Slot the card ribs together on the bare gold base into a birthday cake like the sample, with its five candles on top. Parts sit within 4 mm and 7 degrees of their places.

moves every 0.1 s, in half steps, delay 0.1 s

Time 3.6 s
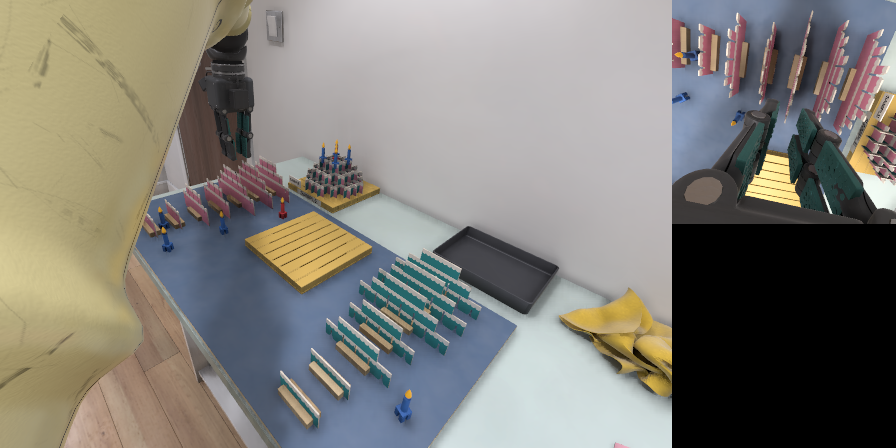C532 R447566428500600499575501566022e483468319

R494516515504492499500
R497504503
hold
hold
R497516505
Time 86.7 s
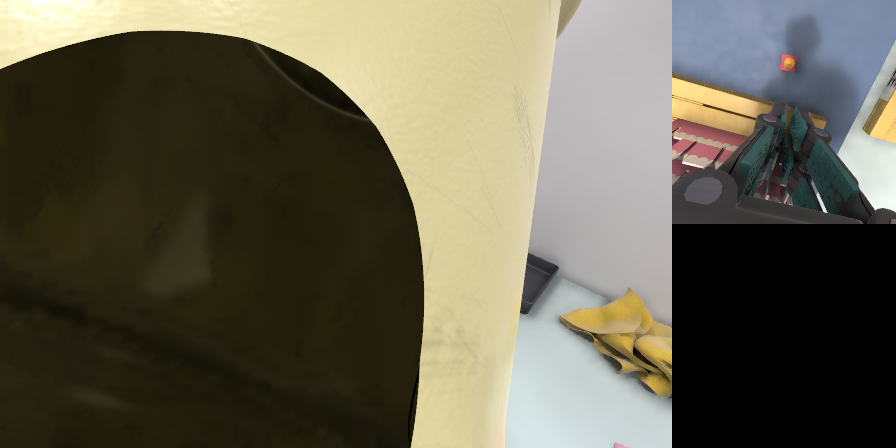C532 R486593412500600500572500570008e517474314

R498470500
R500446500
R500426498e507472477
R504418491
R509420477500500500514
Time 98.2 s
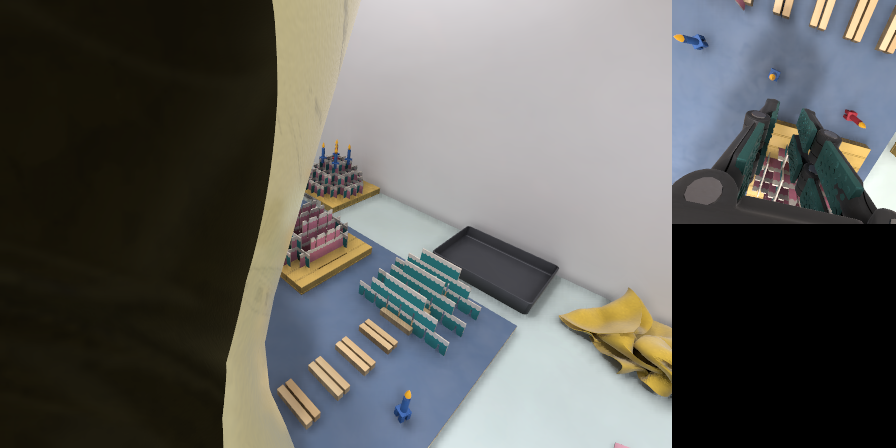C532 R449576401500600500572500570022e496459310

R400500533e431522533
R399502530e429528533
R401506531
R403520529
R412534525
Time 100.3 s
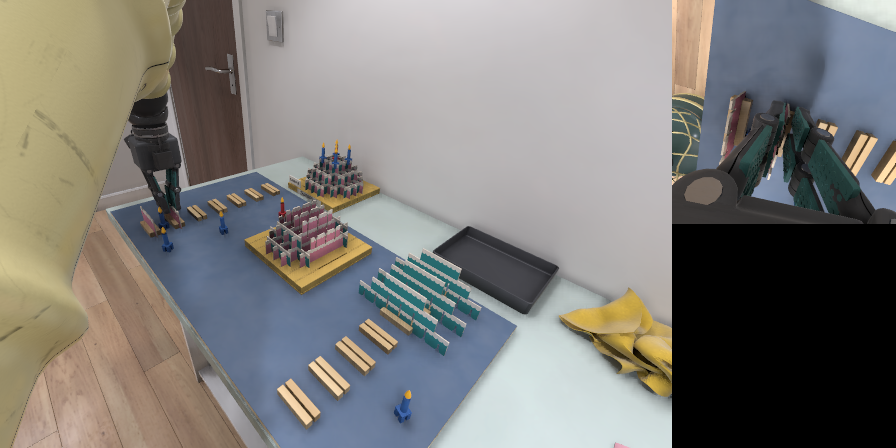C532 R409593413500600500572500570011e467477325

R498498500500500500489
R498500500
hold
hold
R500498500
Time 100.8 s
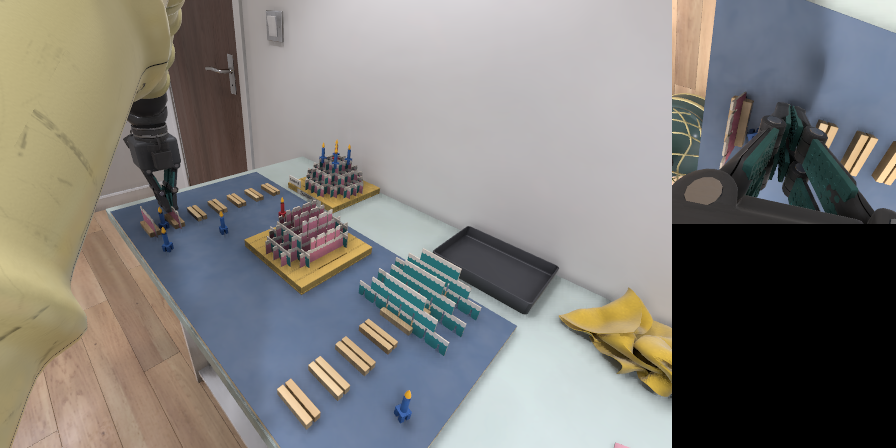C532 R409593413500600500572500570001e467477325

R500486500e508496500
R500470500
R500450500
R498436500
R500444500
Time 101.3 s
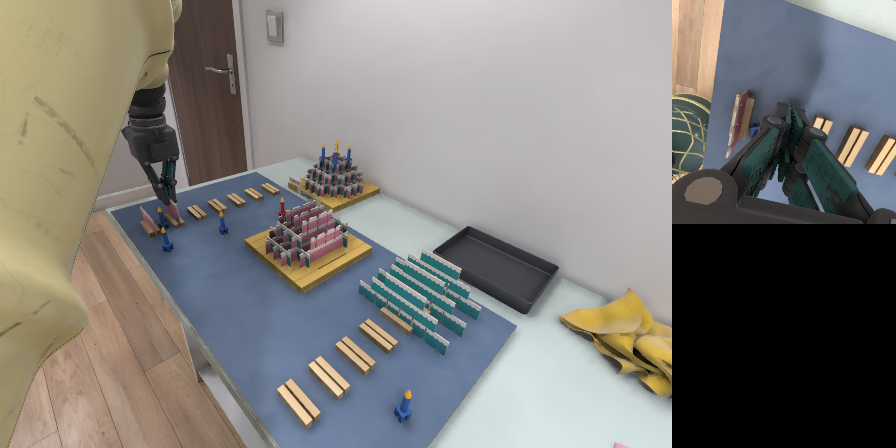C532 R409586413500600500572500570001e468475323

R502460500
R500482500
hold
hold
hold
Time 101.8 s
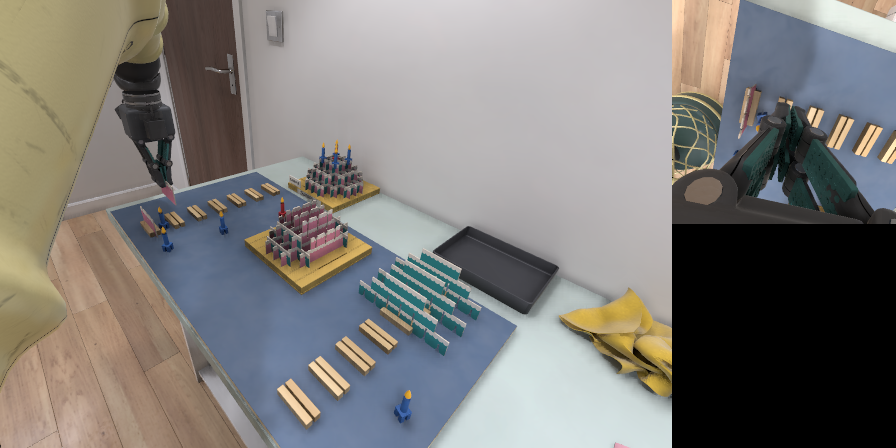C532 R409577413500600500572500570001e468471321

R509488498500506500500
R519478498500512500500
R531482497500520500500
R545494494500528500500
R553500494502532500500
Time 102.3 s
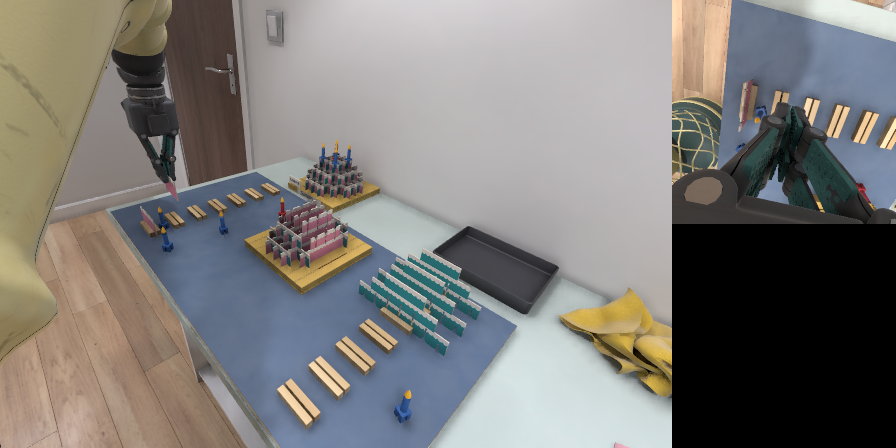C532 R413574413500600500578500563001e470468319

R557498494502534500500e526480483
R559498495500536500500
R557500494500536500500
R557500494502536500500
R555498492502534500500
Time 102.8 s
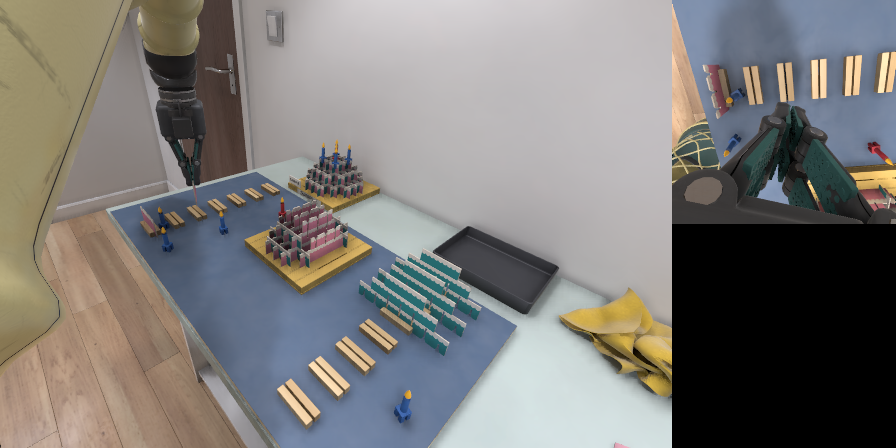C532 R428574411499600501594500534001e476462314

R557498494500534500500
R559500495500536498500
R557500494500536498500
R555500494502536498500
R555498494502536498500
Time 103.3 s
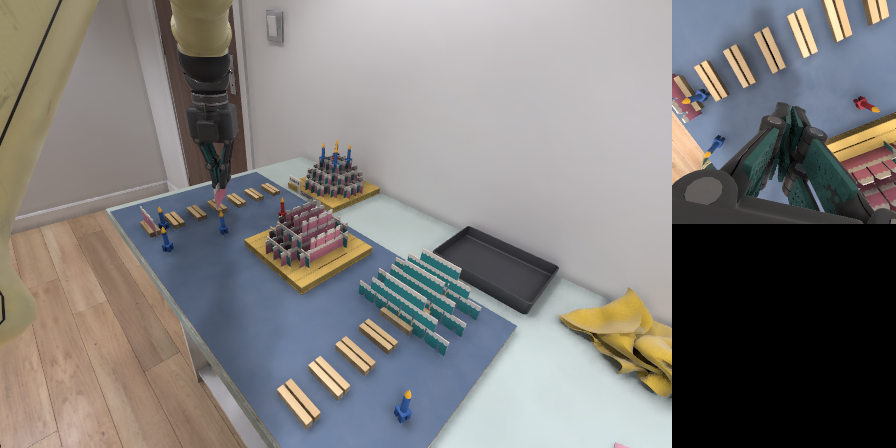C532 R444574410500600503600500501001e479457310

R557498493500534498500
R557500494500534500500e513490489
R557500494502536500500e512490491
R557500494500536498500e505490489
R555500494500536498500
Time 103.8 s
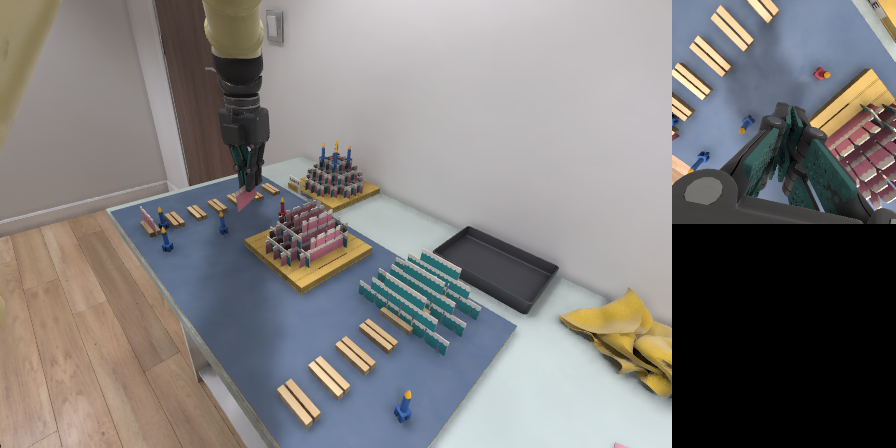C532 R460574408501600504594501467001e482453306

R555504494500536498500
R557512493500534498500
R555530494500532498500
R548546495502530498500
R536546496500524498500
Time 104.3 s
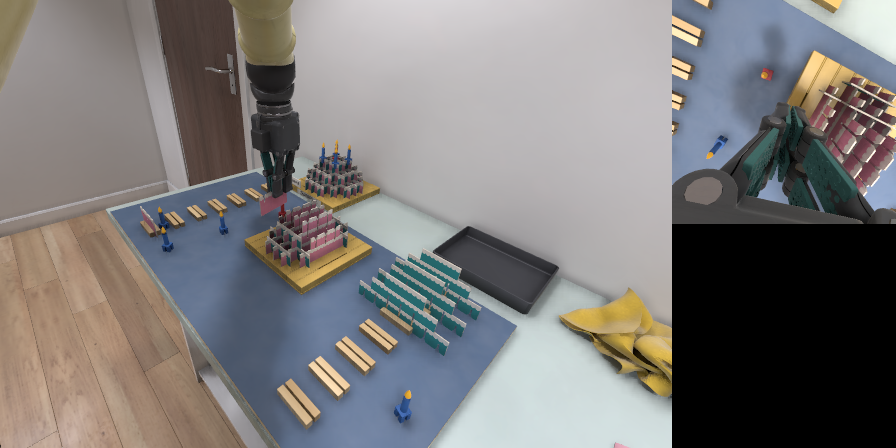C532 R476577407503600504578500438001e482453306

R521532497500516498500
R509512498
R502502498
hold
hold
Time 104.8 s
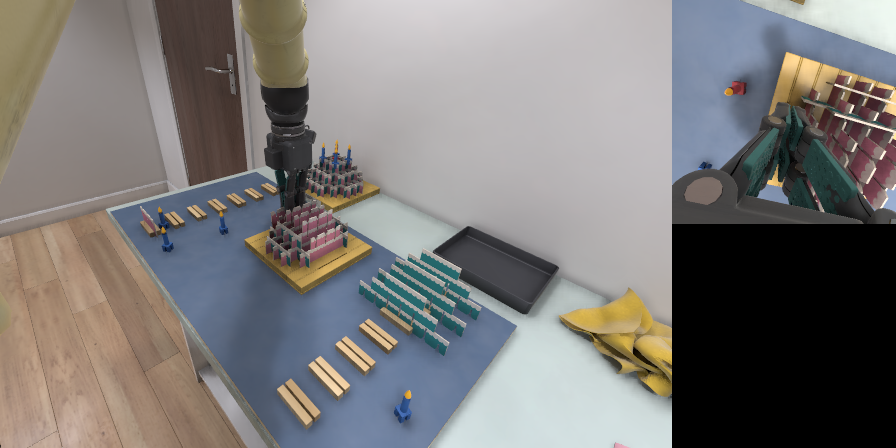C532 R481585406505600505570500428001e481455308

R500506498
R501512496
R500512498
R500510500
R498506500
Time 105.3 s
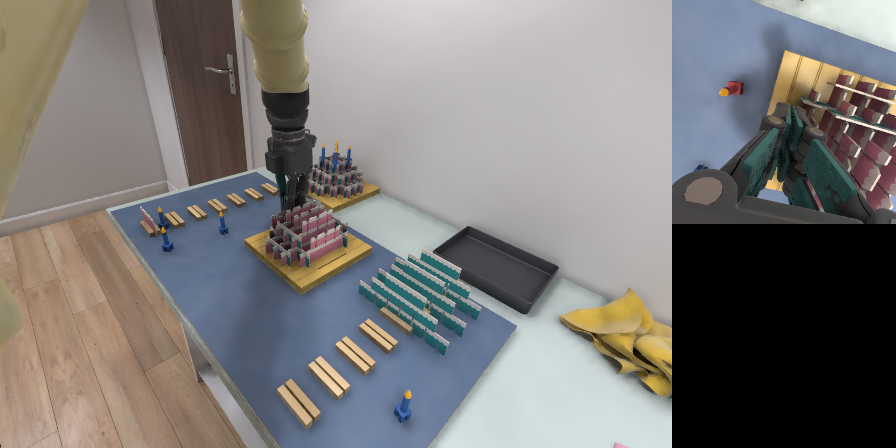C532 R482587406505600504570500428001e481456309

R498504498
R500508498497500503500
R502512500492500506500
R503516503492498506500
R503516503495500505500
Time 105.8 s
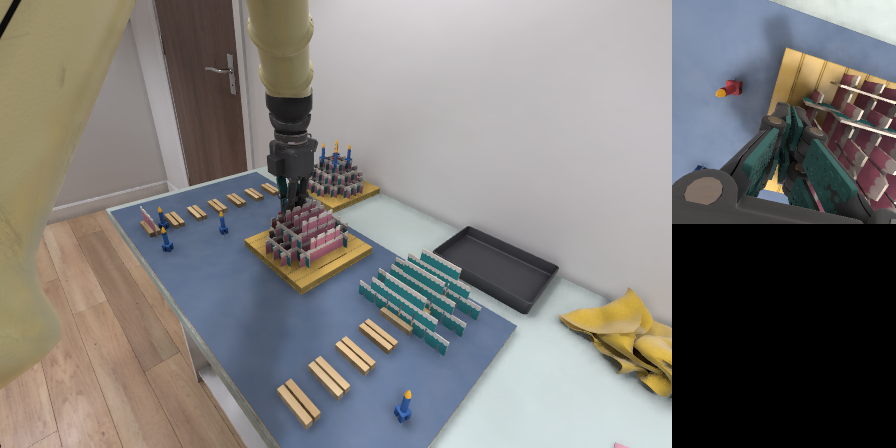C532 R482590406501600501570500428001e484458310

R500510500
R500504500
R500502500
R502500498
R500500500
hold
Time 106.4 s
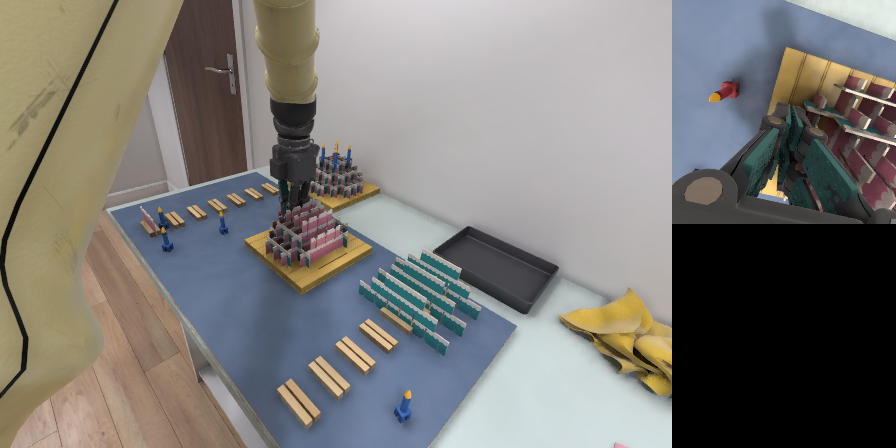C532 R482592406500600500570500428001e486460312

R500500500500500500514
R500500500500500500503
hold
hold
hold
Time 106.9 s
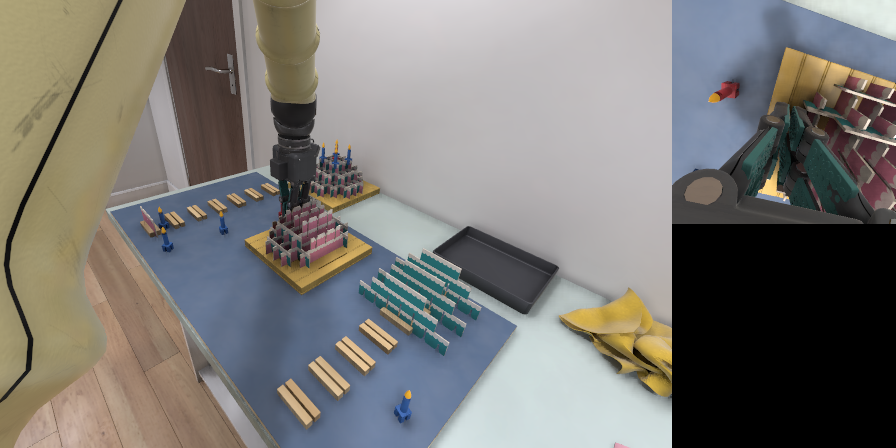C532 R482592406500600500570500428008e486460312

hold
hold
R498488500
R498472500500498500500
R492446500500496500500
R482428500500490500514e502470472
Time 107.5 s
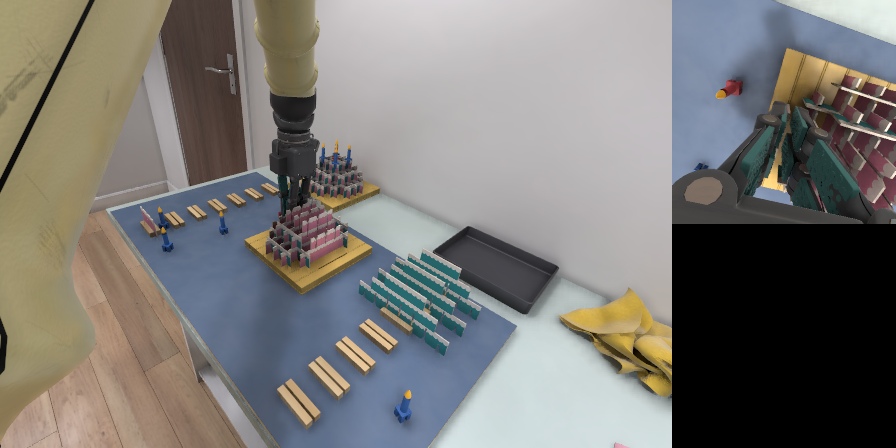C532 R482587406500600500570500429008e486459311

R465430500500480500500
R451446499500472500500
R439470498500468500500
R437488498500466500500
R437498498500464500500
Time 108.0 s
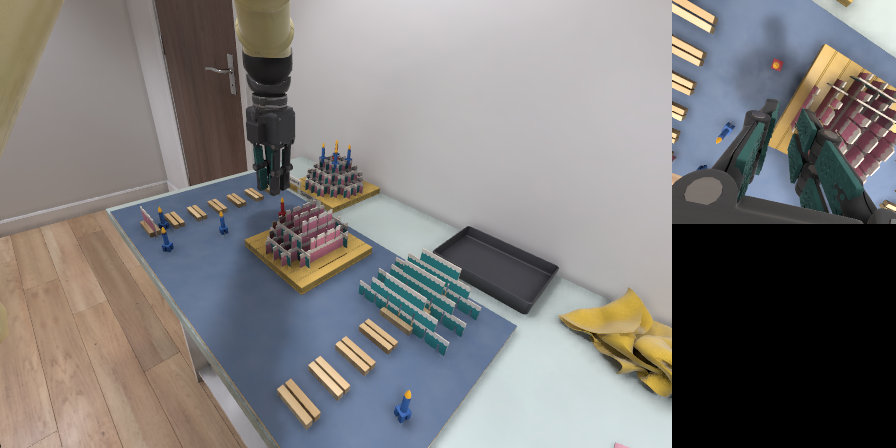C532 R469573406500600500585500447022e484452305

R434500499500464502500
R434500499500464502500
R433500499500464500500
R433500499500464500500
R433500499500466500500
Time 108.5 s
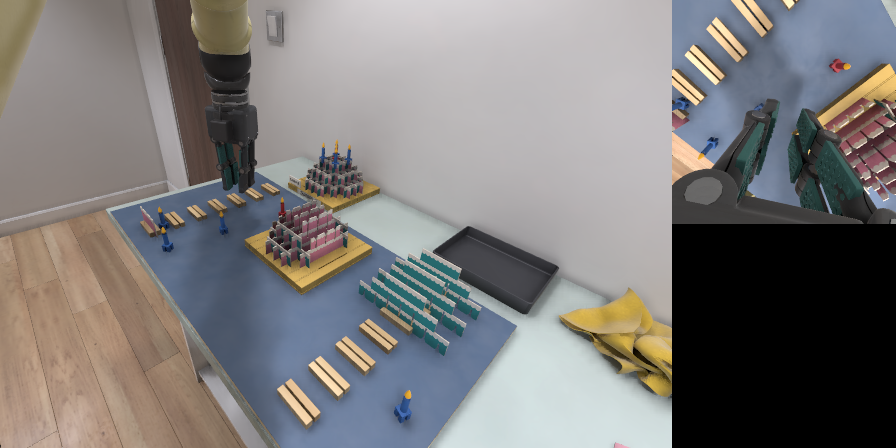C532 R451573405500600500598500480022e480454306

R435500497500466500500e493510511
R435498497500464502500e495510511
R436498500500464502500e489512512
R434500499500464500500
R435502497500464500500
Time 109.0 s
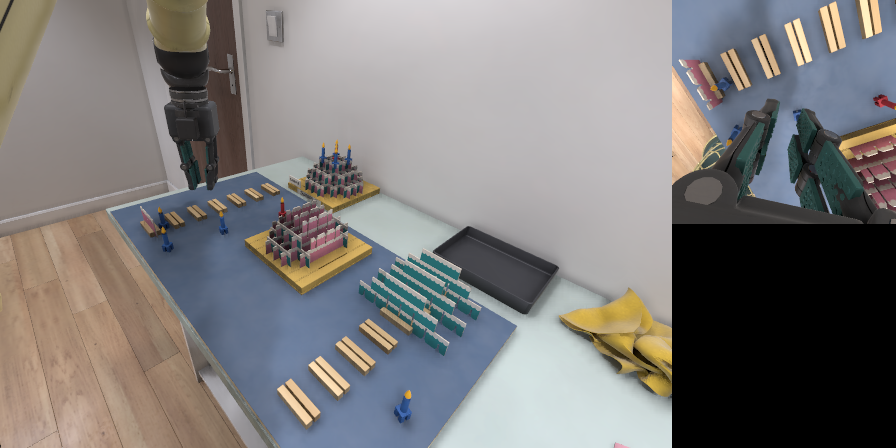C532 R433573405500600500599500514022e476456309

R435500497500466502500
R434498499502466502500
R434500499502464500500
R435506497500464500500
R435512497500464502500
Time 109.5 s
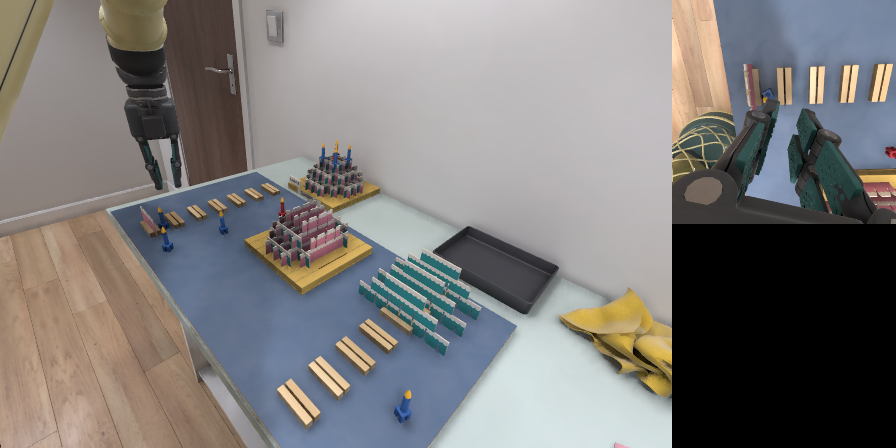C532 R415573404501600500589499546022e470460313

R439530498500466502500
R443546499500470500500
R457544498500478500500
R474530498502486500500e494522517
R490514500502494500500e504512509
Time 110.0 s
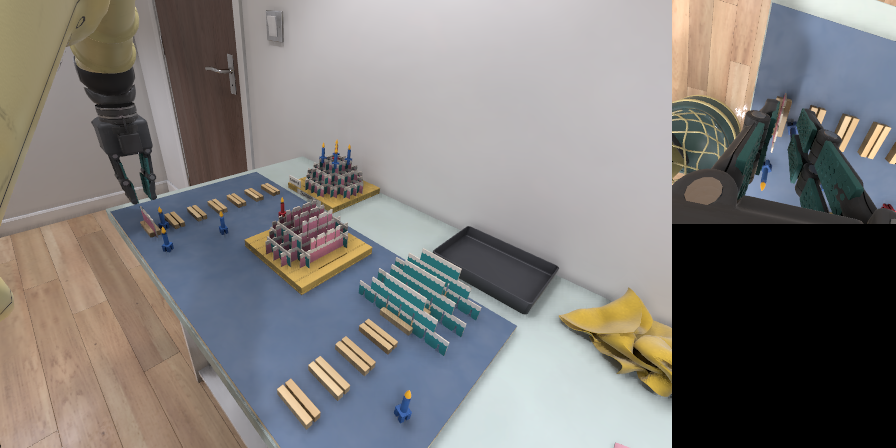C532 R400583404501600500572500569022e464469319

Re502504502
hold
hold
R500510500500500502489
R500524500
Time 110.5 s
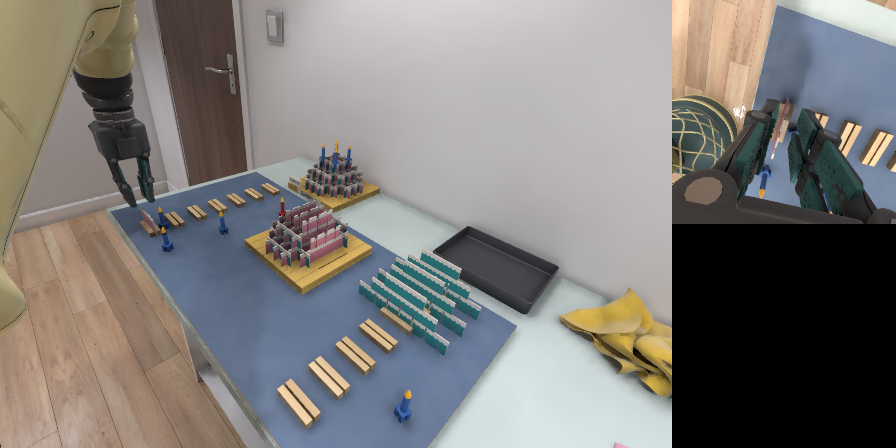C532 R400584404500600500572500570022e464470320

R500534500500500500500
R498534500
R500526498
R502518500
R502510500
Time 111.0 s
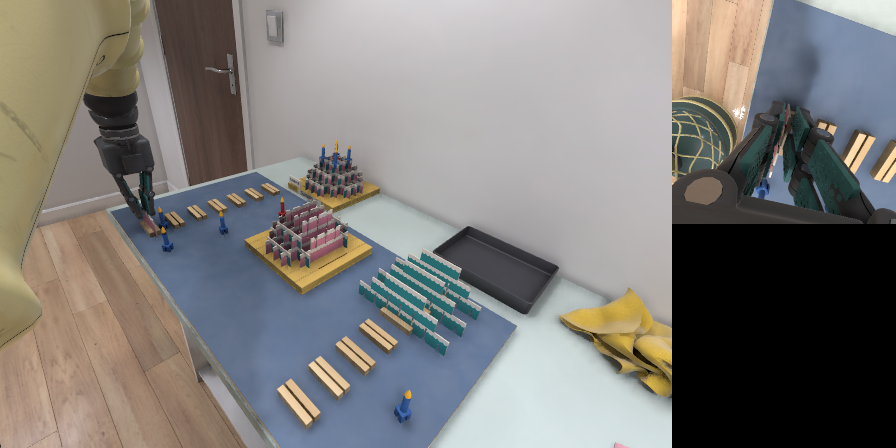C532 R400592404500600500572500570011e463473322

R498504500
hold
R498498498500500500489
hold
hold
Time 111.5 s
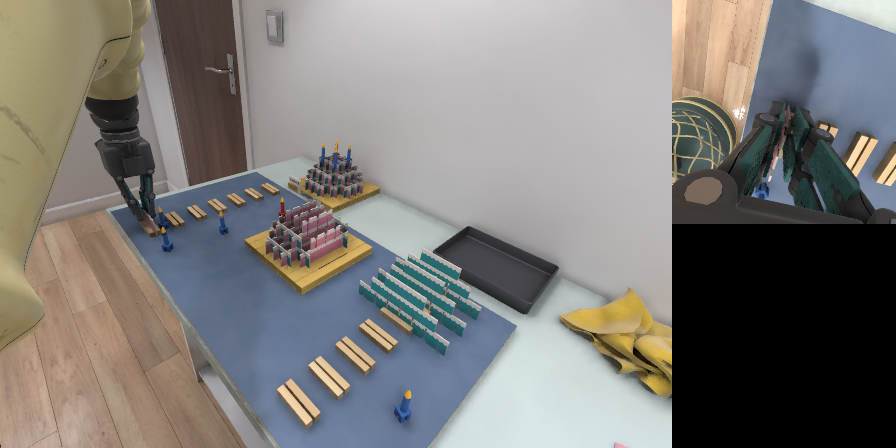C532 R400593404500600500572500570006e463474322

hold
R498498500
R498486500
R498470500
R500448500
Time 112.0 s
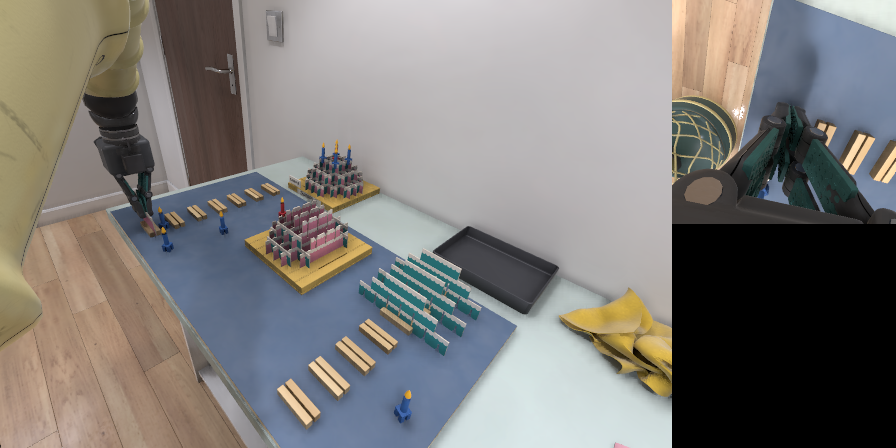C532 R399590404500600500572500570001e463472321

R500436500
R502442500
R500460500
R500480500
hold
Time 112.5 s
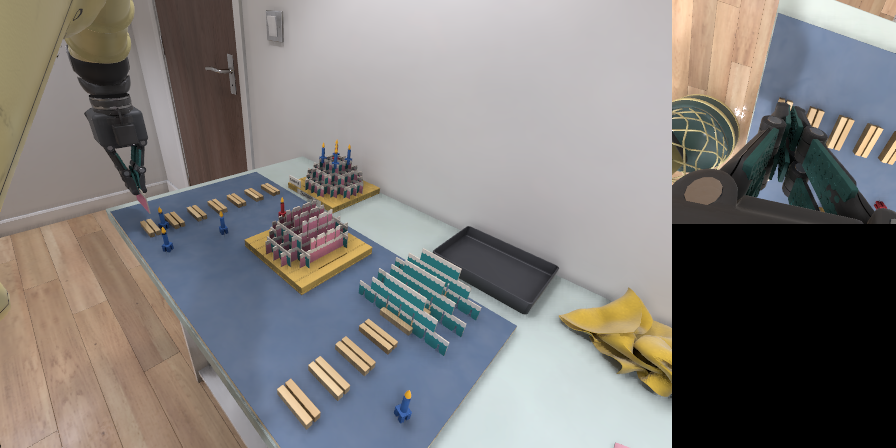C532 R399577404500600500572500570001e464467318

hold
R513488497500506500500
R528470494500512500500
R548446488500520500500
R565430484500526500500e544448459
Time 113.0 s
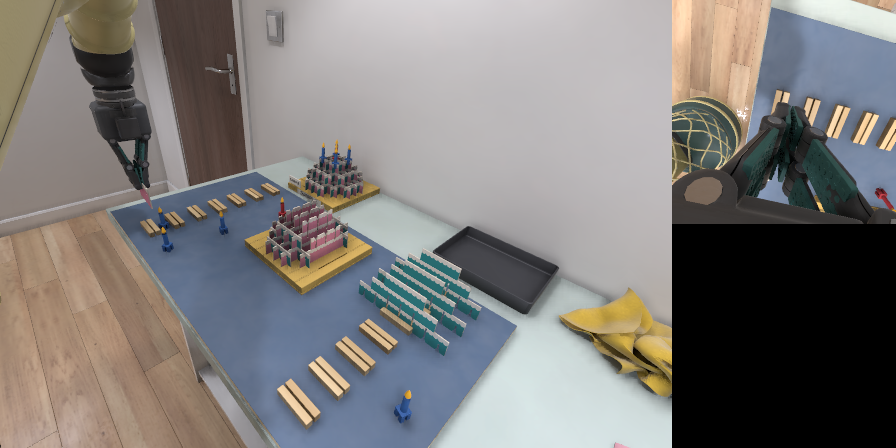C532 R404573403500600500576500565001e466464316

R578434481500532500500e551446454
R587448479500536500500
R589470479500538500500
R589488479500538500500
R589498479500536500500
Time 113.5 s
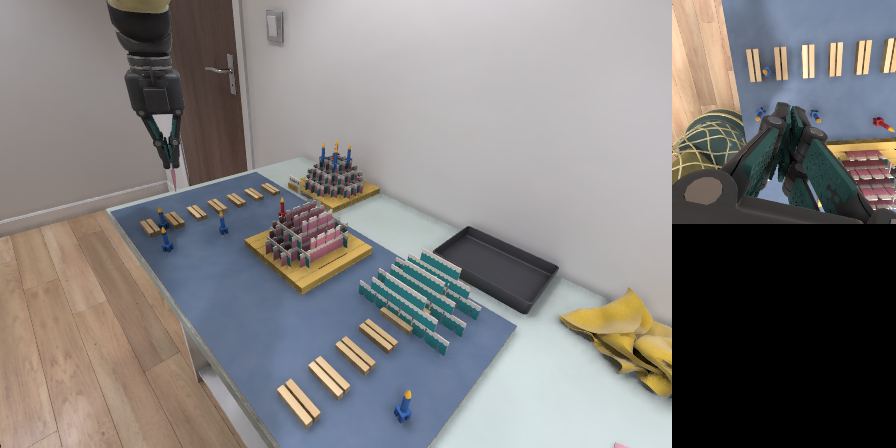C532 R426559398499600502593500537001e478450303

R591500480500536500500
R591498480502538498500
R589498477502538498500e528476465
R589498477500538498500
R591500480500538498500
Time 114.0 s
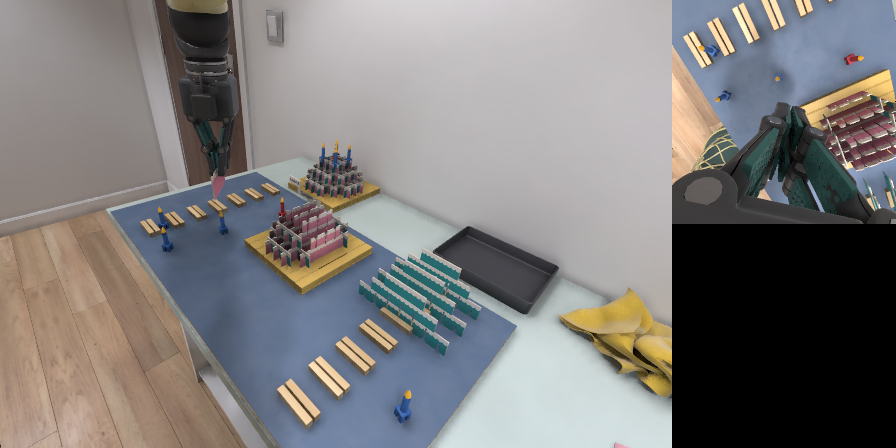C532 R452559392499600504600500502001e487442293

R589500479500536498500
R587500479500536498500
R589498479500538498500
R589500479500538498500
R589500479500538498500e518488475
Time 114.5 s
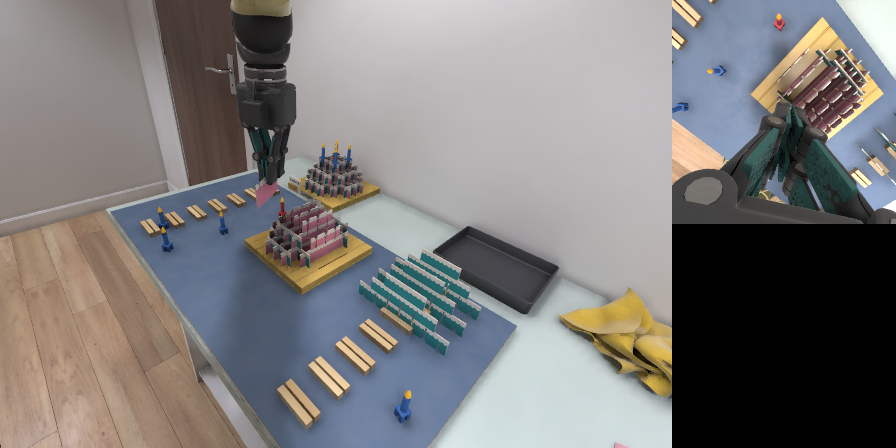C532 R477559387501600504594500466001e492437285

R587502479500536498500e519490480
R589510479500536498500e514492485
R587524479500536498500e510498494
R576552481501532496500e508510512
R559574485501526496500
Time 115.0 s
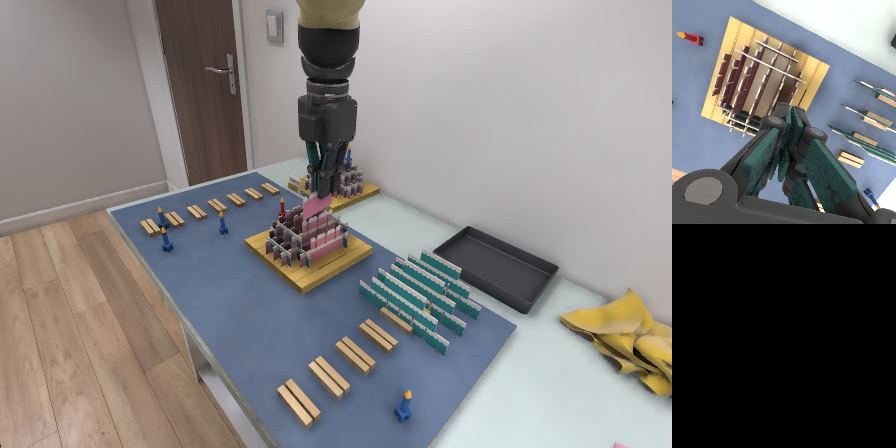C532 R501563381503600505577500436001e497435281

R535586492500516498500
R515584495
R504564499
R500540498
R498518498
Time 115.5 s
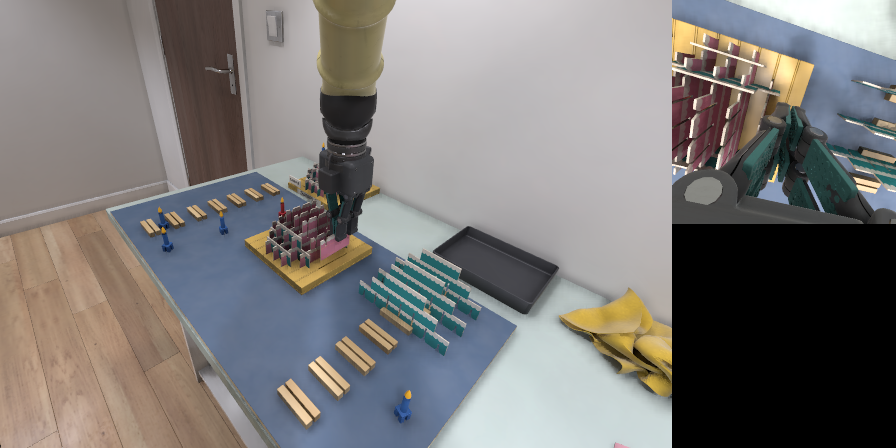C532 R508584379505600504570500429001e499442291

R496504499
hold
hold
R498506500500502500500
R498512500
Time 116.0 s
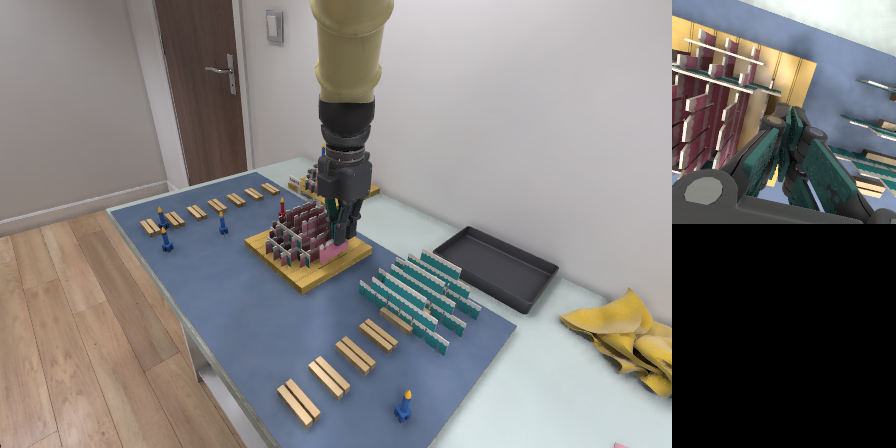C532 R508586379505600504570500428001e498444292

R498512500
R500508500
R498504498
R497504497
R498508500497500503500
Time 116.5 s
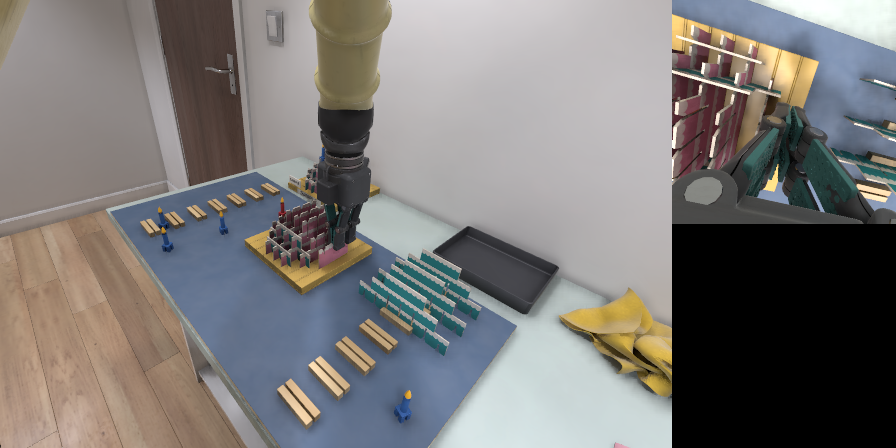C532 R508588379505600504569500428001e498444293

R502512502494500507500
R503516503494500507500
R503516503497500505500
R500510502
R500504500
